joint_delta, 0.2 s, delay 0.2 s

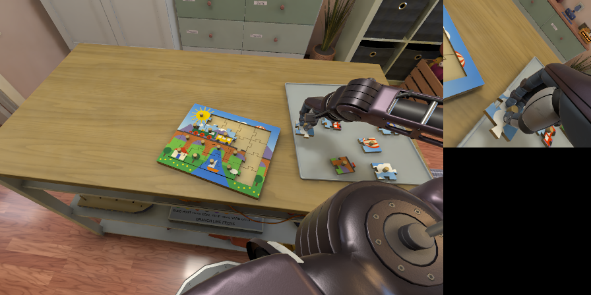R joints 93 116 -109 128 48 -53 55, 304 -458 76, 0 0 -100, 88 -48 0, 5, tips 13 29 104, 20 46 105, 6 47 105, -8 34 50, -18 34 45. Torso joints 620. Base. Head -34 55. Camera 108 -44 531, 47 -32 -82, -57 -82 0

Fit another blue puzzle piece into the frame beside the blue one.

R495412512470585558353495t500505498i500497499m500496498r500500500l500500500 B500500500
